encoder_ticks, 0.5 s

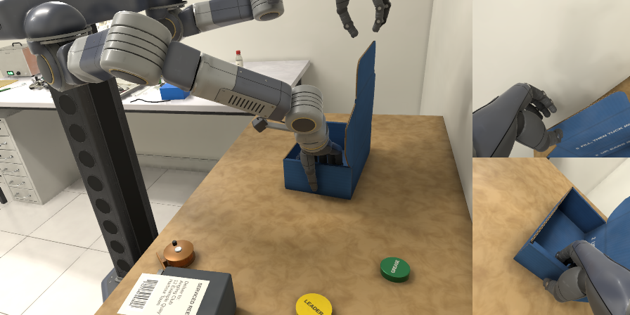R joints 20 96 -128 56 -26 50 100, 581 -97 787, 3 -10 -100, 5 99 -9, 4, tips 15 40 123, 20 59 125, 5 59 125, -12 59 121, -27 57 109. L joints 14 99 -65 67 51 -82 45, 663 46 1097, 22 -1 -98, -98 5 -22, 29, tips 15 -25 124, 21 -69 125, 4 -69 126, -13 -69 121, -27 -72 109. Torso joints 484. Base. Camera 729 -799 1246, -38 80 -46, 92 37 -12
2274,3142,590,2686,1749,2619,3183,4,15,40,123,20,59,125,5,59,125,-12,59,121,-27,57,109,2207,3174,1307,2809,2633,1113,2564,29,15,-25,124,21,-69,125,4,-69,126,-13,-69,121,-27,-72,109,484,0,0,2048

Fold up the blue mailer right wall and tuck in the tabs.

2273,3142,589,2686,1749,2618,3184,0,19,64,111,20,42,118,4,53,123,-12,58,120,-28,57,109,2220,3129,1285,2841,2598,1163,2577,29,15,-25,125,21,-69,125,4,-68,126,-13,-69,121,-27,-72,109,485,0,0,2048
